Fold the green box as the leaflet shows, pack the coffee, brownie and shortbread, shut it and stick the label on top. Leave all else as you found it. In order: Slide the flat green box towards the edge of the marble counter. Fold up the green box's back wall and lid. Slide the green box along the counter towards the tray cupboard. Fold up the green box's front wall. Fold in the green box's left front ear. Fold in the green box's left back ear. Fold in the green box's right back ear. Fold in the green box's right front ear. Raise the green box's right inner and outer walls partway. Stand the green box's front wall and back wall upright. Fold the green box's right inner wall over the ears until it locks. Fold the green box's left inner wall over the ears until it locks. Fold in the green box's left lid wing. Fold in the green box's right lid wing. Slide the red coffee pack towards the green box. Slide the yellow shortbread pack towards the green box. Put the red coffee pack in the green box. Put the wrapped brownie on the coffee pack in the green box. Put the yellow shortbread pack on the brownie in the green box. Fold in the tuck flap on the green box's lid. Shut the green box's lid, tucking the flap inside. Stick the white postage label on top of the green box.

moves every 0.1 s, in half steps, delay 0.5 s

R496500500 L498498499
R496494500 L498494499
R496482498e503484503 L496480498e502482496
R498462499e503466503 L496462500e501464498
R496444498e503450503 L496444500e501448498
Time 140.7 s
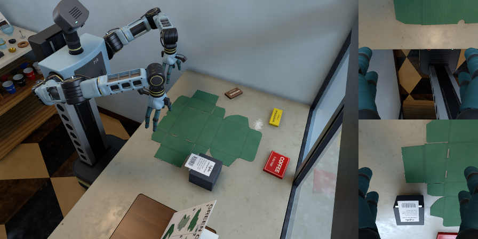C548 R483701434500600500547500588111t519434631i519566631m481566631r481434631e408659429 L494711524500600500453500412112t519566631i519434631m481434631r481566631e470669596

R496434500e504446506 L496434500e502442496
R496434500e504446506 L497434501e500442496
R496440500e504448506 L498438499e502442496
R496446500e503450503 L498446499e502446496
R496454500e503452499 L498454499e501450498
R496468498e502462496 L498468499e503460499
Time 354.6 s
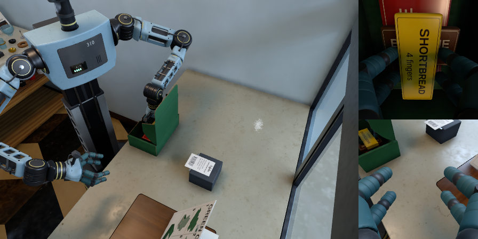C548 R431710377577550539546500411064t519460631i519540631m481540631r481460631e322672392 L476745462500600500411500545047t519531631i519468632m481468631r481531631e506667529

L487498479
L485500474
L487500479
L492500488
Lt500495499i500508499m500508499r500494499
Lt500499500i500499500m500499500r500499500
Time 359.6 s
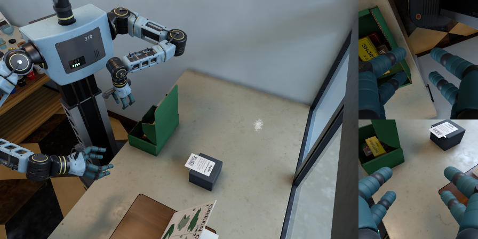C548 R436705382575550544551500414064t519460631i519540631m481540631r481460631e325665391 L440707466494599516430485569029t519523631i519477631m481477631r481523631e499654510

B485496533
B493498516
hold
hold
hold
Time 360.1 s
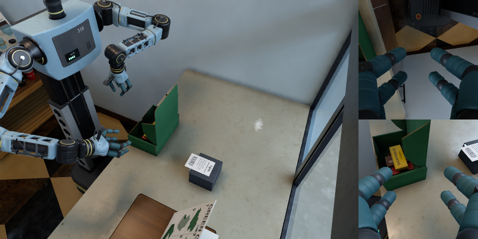C548 R447704406562550560570500428064t519460631i519540631m481540631r481460631e339665388 L432707489491599514415485551029t519523631i519477631m481477631r481523631e479654544

hold
hold
R521462511481496509500t500505500i500495500m500495500r500505500 L515502500502516486500
R553428519461494520500 L537508495503534473500
R583396534443492525500t500505500i500495500m500495500r500505500 L554512491505546463500
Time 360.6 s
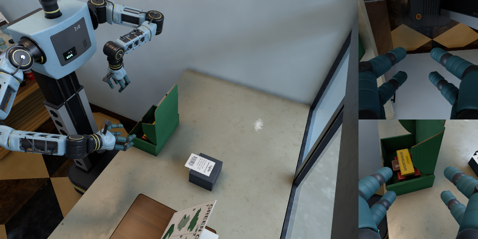C548 R450704412558550564574500433064t519460631i519540631m481540631r481460631e343665387 L429707493490599513412485546029t519523631i519477631m481477631r481523631e473654552

R598382550438494527500t500501500i500498500m500498500r500502500 L559512491507550459500
R608378563437494525500t500505500i500492499m500492499r500508499 L558510493506552457500
R614380570438494523500t500501500i500499500m500499500r500501500 L553510493506552457500e500456465
R623390574437494520500t500506500i500492499m500492499r500508499 L553510495506552457500e499444467
R631406580437496518500t500499500i500501500m500501500r500499500 L555512494506552457500e495450467
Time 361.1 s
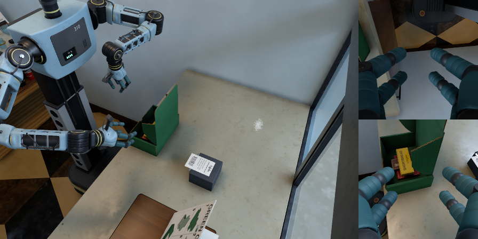C548 R453700413555557561576497435057t519464631i519537631m481537631r481463631e347664386 L431708493497599515415490552029t519523631i519477631m481477631r481523631e473653550

R636436588436496516500t500499500 L555512494506552457500e498462475
R635466601439496515500 L557512495506552457500e495472482
R621502617443498510500 L555512494505552459500e497474488
R599526622451498507500 L555512494505552459500e496476489
R562528593466498503500 L555512494505552459500e496484494
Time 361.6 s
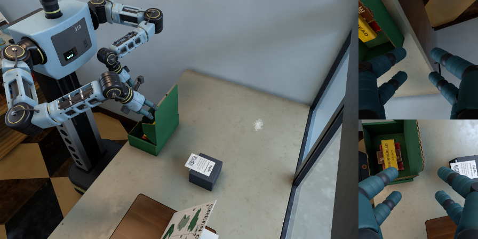C548 R475677424538587531581485443047t519468631i519531631m481531631r481469631e384654391 L445710491533594514440509580029t519523631i519477631m481477631r481523631e473646542

R528520551 L555512494506552457500e498492499
L554512491508552458500e498490499
L553514488508550458500e499486497
L555514489508550458500e500486500
L558514493505550459500e503498512
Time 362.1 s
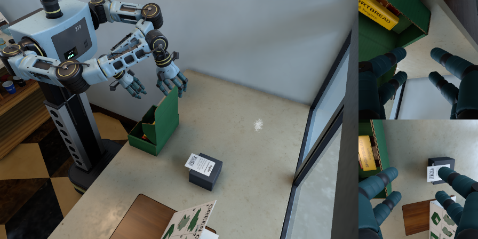C548 R503671444527596493585473454049t519467631i519533631m481532631r481468631e416636426 L458713489562578500479517596029t519523631i519477631m481477631r481523631e472639538

L557514495505550459500e507508523
L552514497506548461500e513530550
L536510498505534474500e511528549
L517504501502518486500e508520536
hold
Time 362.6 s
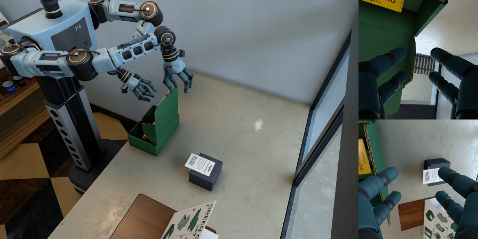C548 R506674450527595486585469457049t519467631i519533631m481532631r481468631e419635436 L471716486579556476521512597029t519523631i519477631m481477631r481523631e472636537

hold
L496500498
hold
hold
R496498500
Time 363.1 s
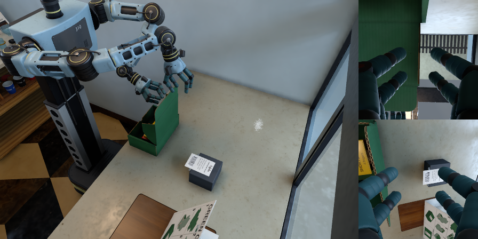C548 R507674451527595486585469457049t519467631i519533631m481532631r481468631e419635436 L481718485580539454549500587029t519523631i519477631m481477631r481523631e474640544

R494498499 L496498498
hold
hold
hold
hold
R496510498 L520504485i500501500m500501500r500499500e504512515
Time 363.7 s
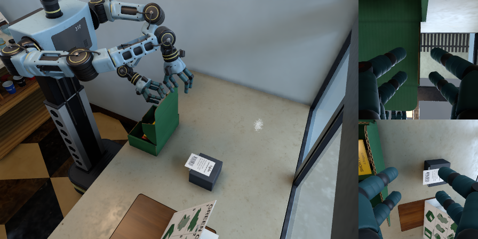C548 R507674451527595486585469457049t519467631i519533631m481532631r481468631e419635436 L481718485580538454550500587029t519523631i519477631m481477631r481523631e474640545

R496522498 L542510470t500496499i500506498m500507498r500494498
R495530496 L559514460t500499500i500501500m500501500r500499500e504538541
R495532496 L561512461500502500500t500496499i500506498m500507498r500494498e502544545
R495532496501502498500 L547508473t500497501i500503501m500503501r500497501e501540542
R496532498 L526504485t500496501m500503501e499526526
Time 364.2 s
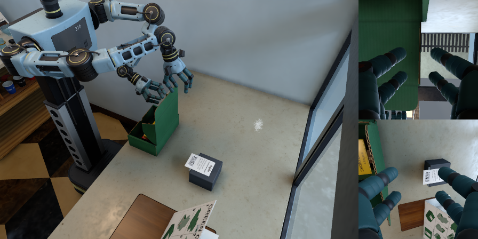C548 R506674451527595486585469457049t519467631i519533631m481532631r481468631e419635436 L481718485580538454550500587029t519523631i519477631m481477631r481523631e474640545

R496520498 L510500493t500499500i500501500m500501500r500499500
R494510499500500500500 Lt500491497i500513496m500513496r500487496
Lt500499500i500501500m500501500r500500501
Lt500496499i500505498m500505498r500495498
R496500498 Lt500493497i500510495m500511495r500489495
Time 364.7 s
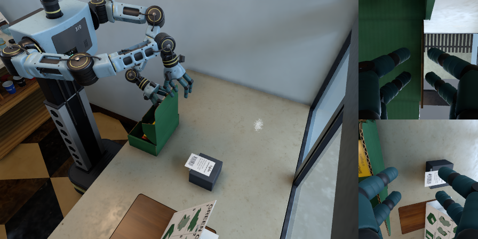C548 R506680450527595486585469457049t519467631i519533631m481532631r481468631e419638434 L492720478580538454550500587020t519518631i519483630m481483631r481517630e474647551

Lt500484493i500522489m500522489r500477488
Lt500486493i500521489m500521489r500478488
Lt500489495i500517491
Lr500480489
hold
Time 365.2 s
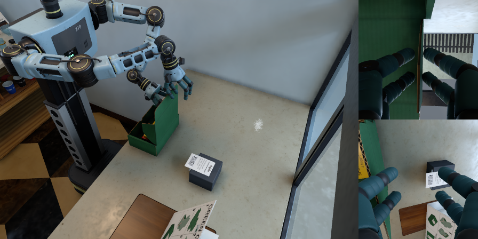C548 R506682450528595486585469457049t519467631i519533631m481532631r481468631e419640433 L493720477580538453550500586008t519513630i519489629m481489629r481512630e474648553

hold
hold
hold
R495498498 L496496498
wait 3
R479498508
R462500516
R448504523501500503500
R446510522502500505500 Le499510508
